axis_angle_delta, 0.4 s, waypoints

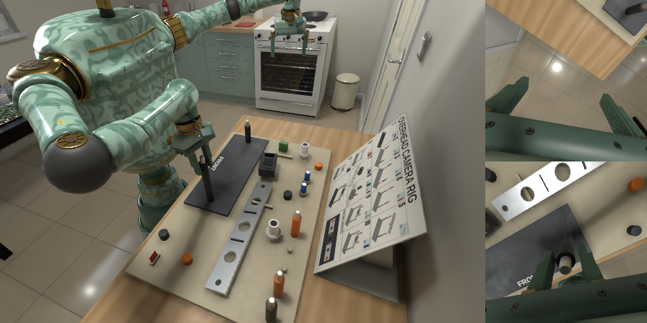R 342 -114 167, 17 -5 -98, -25 -97 0, 36. L 434 452 323, -1 7 -100, -94 -35 -1, 110. Base. Camera 677 -558 632, -33 69 -64, 92 38 -5

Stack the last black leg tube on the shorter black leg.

right position: 0.1 0.0 3.3
left position: 0.0 0.0 0.0
base: 0.0 0.0 0.0
